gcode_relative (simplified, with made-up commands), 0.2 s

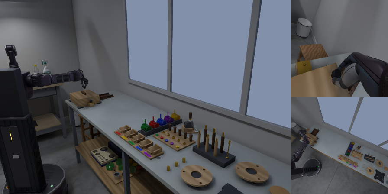R 644 -350 145, 0 0 -100, 93 -36 0, 12, tips 13 21 104, 13 55 105, 6 38 53, -9 36 47, -18 35 43. Base. Camera -1575 -1037 732, 95 1 -31, 0 -100 -2

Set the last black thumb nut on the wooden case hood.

G91 G1 X0.0 Y0.0 Z0.0 A0.0 B0.0 C0.0 S0.0
M100 (base) 9.8 35.0 1.4
